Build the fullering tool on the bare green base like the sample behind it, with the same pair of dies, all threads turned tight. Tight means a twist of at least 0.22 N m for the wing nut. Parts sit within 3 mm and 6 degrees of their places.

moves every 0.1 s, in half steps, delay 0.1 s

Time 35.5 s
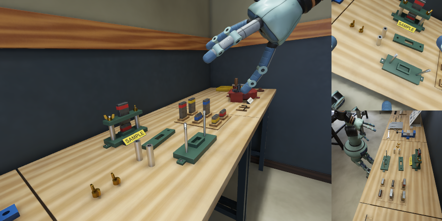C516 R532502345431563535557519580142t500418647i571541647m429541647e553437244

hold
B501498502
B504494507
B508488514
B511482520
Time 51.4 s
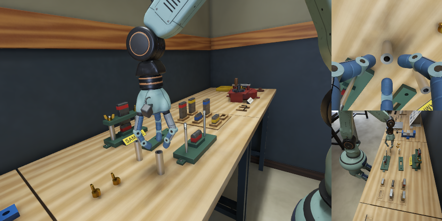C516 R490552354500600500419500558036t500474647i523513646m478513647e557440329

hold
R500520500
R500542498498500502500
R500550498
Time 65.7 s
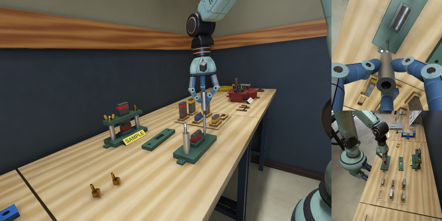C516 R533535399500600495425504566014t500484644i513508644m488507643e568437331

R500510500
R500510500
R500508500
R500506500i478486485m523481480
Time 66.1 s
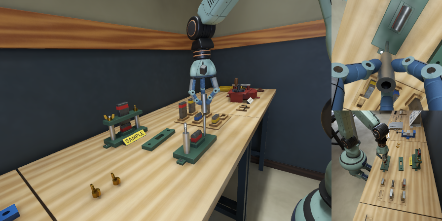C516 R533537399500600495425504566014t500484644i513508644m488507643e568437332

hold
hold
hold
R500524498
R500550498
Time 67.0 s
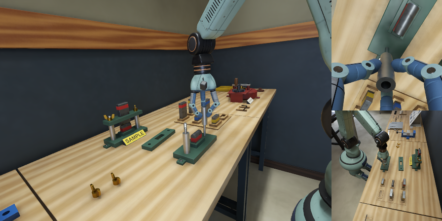C516 R533551399500600494425504566014t500484644i513508644m488507643e564440338

R500544498
R500528500t500518490i484489490m519486486
R500512498t500506497i494496497m506494496
R500502498t500499500i501501500m499500500
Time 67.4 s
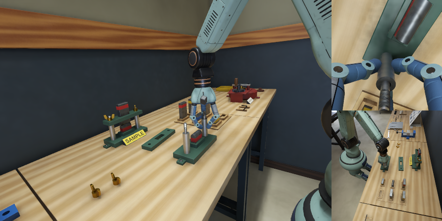C516 R533561399500600494426504567014t500484644i513508644m488507643e561442344

Rt500497500i503502500m498501500
Ri502501500
hold
Rt500501500
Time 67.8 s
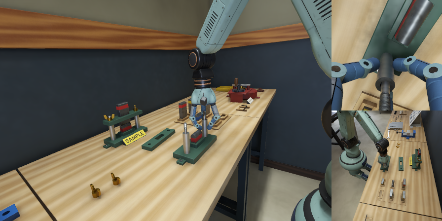C516 R533562399500600494426504567020t500481644i516509645m485508644e561442344

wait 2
R500476500
R500450500
R502430500
R500420502t500496500i506503500m494503500
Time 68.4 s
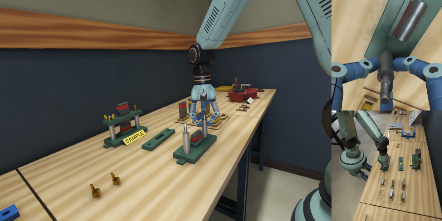C516 R533554399500600495426504567020t500481644i516509645m485509644e564440339

R496418502504498502500t500481502i518510502m481511502
R488424502510498506500t500474502i524514502m475514503
R476446504524496516500t500478501m480512502
R462472506536496524500
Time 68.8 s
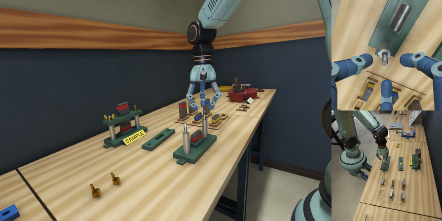C516 R532539399498600498425500566053t500464646i530517646m470517646e568437331

R452492506540496526500t500495500i505503500m495503500
R444504508538496528500
R428520513532494526500
R414534519522492520500
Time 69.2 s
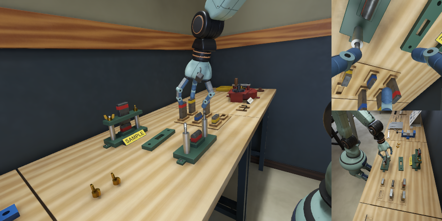C516 R522536401479594525426468559078t500453646i541524647m459524646e574435321

R404546521504492504500
R404552521486492490500
R414554519472492478500
R428554517466494470500
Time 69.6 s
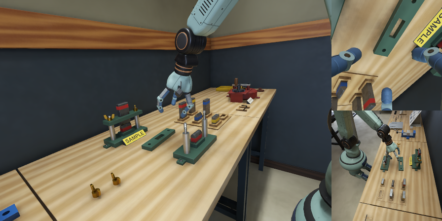C516 R499546406476594525423466554079t500452646i541524647m459524646e559441338

R438556516468494468500
R448558514472496472500
R466552508482498482500
R482542504492498492500
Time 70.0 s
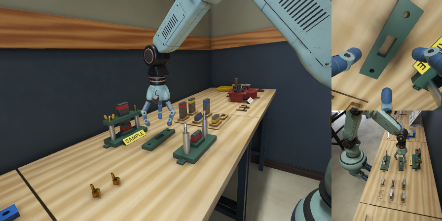C516 R487558409498600502417497556079t500452646i541524647m459524646e541456354

R494520502498498498500
R500506500
R500500500500500500500
R500500500
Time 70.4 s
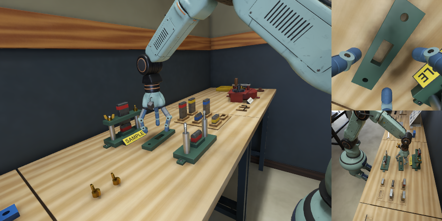C516 R486562409500600500417500555079t500452646i541524647m459524646e539458356

hold
R500504500
R500526500
R500550500500502502500t500506500i495497500m505497500
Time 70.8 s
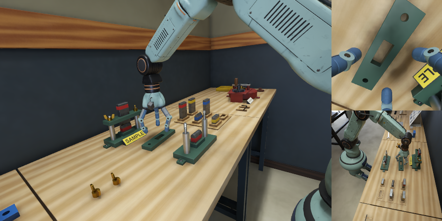C516 R486563409500600500417500555079t500452646i541524647m459524646e539459356

R498550500t500512500i490494500m510494500
R500538500t500512500i490494500m510494500
R500520500i490494500m510494500
Rt500505499i495497499m505497499
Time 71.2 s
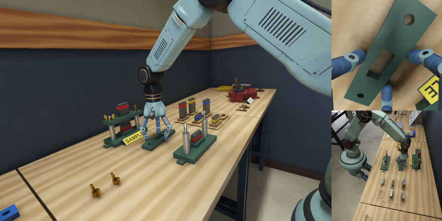C516 R486572409499600500417500556063t500459647i534520647m467520647e537462358

R498504500500500498500t500516495i484489493m516488493
R498504500498500496500t500528490i473482486m528482486
R498504502496500496500t500531488i473480484m528480484
R500502502496500496500t500532488i483480489m517480489
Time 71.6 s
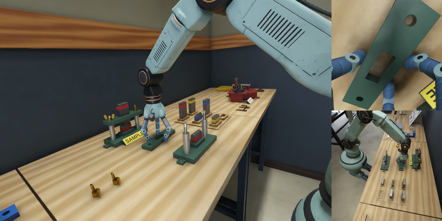C516 R486573409501600499417501556048t500460646i522518644m479518644e536463359

Rt500529490i493480494m506480494
R500502500i496479495m503479495
Rt500530489i497479495m503478495
hold
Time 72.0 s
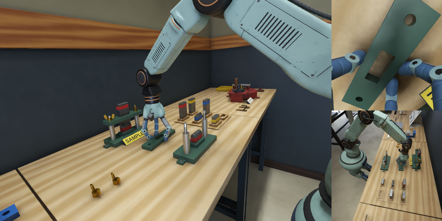C516 R486573409503600497417504556040t500459646i514517642m486517641e535464360

R502498500i498478494m501478494
R502480498i499478495m500477495
R506458496i500477495m499477495
R518432488500502500500
R536414476i486485489m515485489
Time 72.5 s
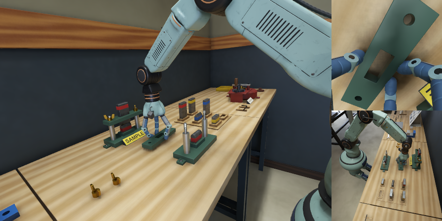C516 R486570409503600497417504556040t500458646i515516642m485515642e537462358

R548412468500504498500
R558418462500504498500
R562426460500504500500i489484491m510483491
R566430459500504500500
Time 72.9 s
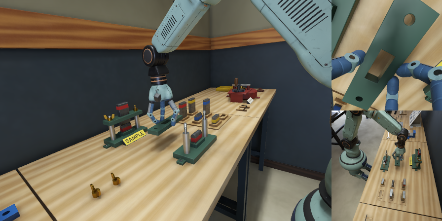C516 R496553403503600498419503558038t500459646i511517641m490517641e547450349

R570434455498504498500i492483492m507483492
R570440455498504498500
R564454459498504498500
R556468464498504498500
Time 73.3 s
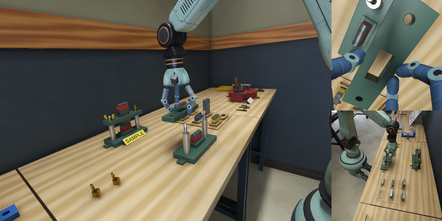C516 R511540393502600498420503561037t500459646i511517640m490517641e561440335

R538488476
R520504488500502498500i493482492m507482492
R506510496
R502508498
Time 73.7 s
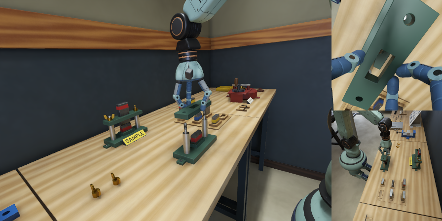C516 R520538387502600498422503562037t500459646i511516640m490517641e568437329

R500502500498500498500i493481492m506481492
R500496500
hold
hold
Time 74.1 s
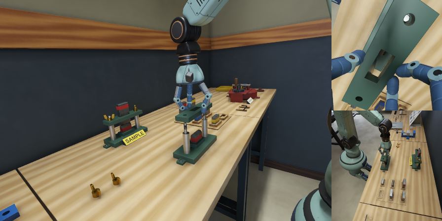C516 R520540387503600497422504563037t500459646i511516640m490516641e567437329

R500496500
R500502500498500502500i494481493m505481493
R500504500
R500504500
R500504498
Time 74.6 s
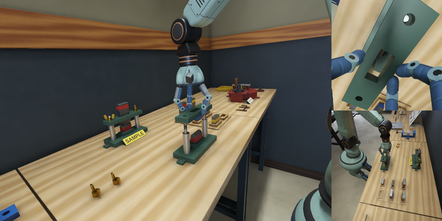C516 R520541387502600497422504562037t500459646i511516641m490516641e566437330

R502506498
R502506500
R500504500
R500504500i495481493m504480493
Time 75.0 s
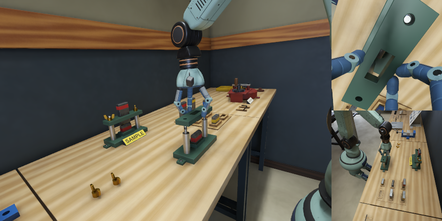C516 R520543387502600497422504562037t500459646i511516641m490516641e566437331

R500506500
R500504500
R500504500
R500504498
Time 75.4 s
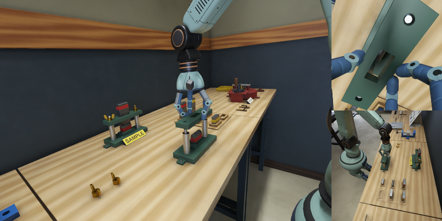C516 R520546387502600497422504562037t500459646i511516641m490516641e565438332

R500504498i496480494m503480494
R502504500
R502506500
R500506500i490484491m510484491
